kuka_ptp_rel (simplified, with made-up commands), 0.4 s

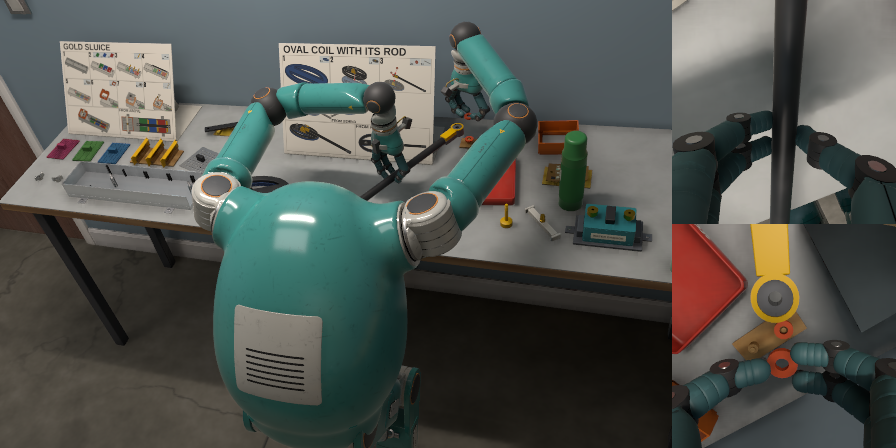R joints 115 53 -62 64 88 -102 -22, 649 -207 93, 0 0 -100, 52 85 0, 14, tips 0 -18 130, 12 13 131, -12 13 131. L joints 121 31 -64 104 -87 99 -22, 407 -64 85, 2 -2 -100, -52 -85 1, 13, tips 0 15 145, 12 -14 146, -12 -14 146. Torso joints 329. Base. Camera -858 -512 1234, 65 32 -69, 30 -94 -16

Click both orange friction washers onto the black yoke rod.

R: PTP_REL {A1 -0.01, A2 0.01, A3 0.03, A4 0.12, A5 0.02, A6 -0.03, A7 0.10}
R: GRIP(0.3)
L: PTP_REL {A1 0.02, A2 -0.75, A3 -0.34, A4 -1.03, A5 -0.34, A6 -0.19, A7 0.15}
L: GRIP(0.0)
